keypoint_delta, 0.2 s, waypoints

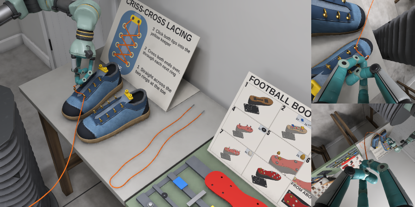R -402 699 304, 39 59 71, 2 -77 64, 7, tips 0 24 111, 4 2 145, -5 2 145. L -273 883 1025, -18 86 -47, -58 -48 -65, 9, tips 0 -28 102, 4 -1 145, -5 -1 145. Base. Camera 1000, 0 70 72, 100 0 0

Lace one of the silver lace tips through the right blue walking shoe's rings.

R497498497500505496500495503i485498491m514498492 L500500500494495494506505507t500500500i483502490m518503489 B500500500
